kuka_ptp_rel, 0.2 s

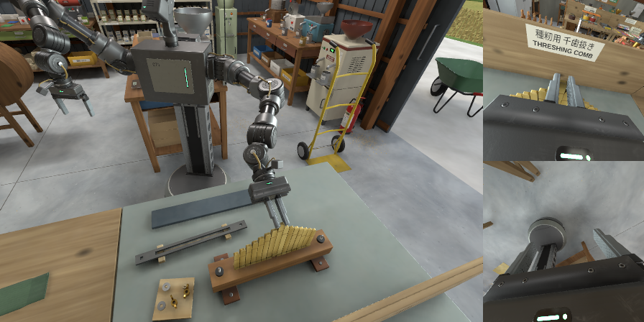R joints -24 144 28 128 -51 32 165, 409 -333 270, 0 0 -100, 0 -100 0, 110. L joints 95 42 -107 58 -18 -33 115, 851 529 255, 88 37 -29, 39 -92 -1, 15. Torso joints 710. Base. Camera 1182 439 769, -74 -5 -67, -9 100 3

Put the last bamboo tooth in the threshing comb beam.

L: PTP_REL {A1 -0.48, A2 0.16, A3 0.01, A4 0.15, A5 0.56, A6 -0.15, A7 -0.14}
L: GRIP(0.0)
